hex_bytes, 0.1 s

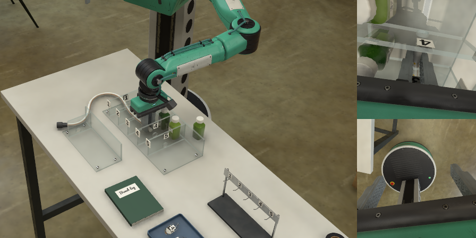R -321 986 1853, 0 100 0, -88 0 47, 110. L -21 1161 1338, -1 100 0, -79 -1 -61, 12. Base. Camera 1183, 4 64 77, 100 -7 0

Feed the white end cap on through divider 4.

80080080080080080000081D8037FF800800800FF9800800800
